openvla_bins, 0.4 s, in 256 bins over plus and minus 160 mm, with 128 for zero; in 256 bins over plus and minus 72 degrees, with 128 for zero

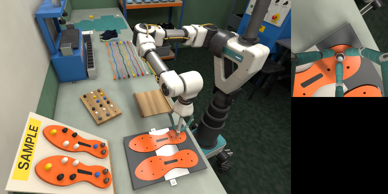R 156 163 792, -1 74 67, 69 49 -53, 23, tips 0 -17 200, 16 9 200, -15 8 200. Base. Camera 1529, 2 -74 -67

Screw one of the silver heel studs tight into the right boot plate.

129 129 128 129 98 100 33 128 128 128 128 128 128 128 128 128 128 128 128
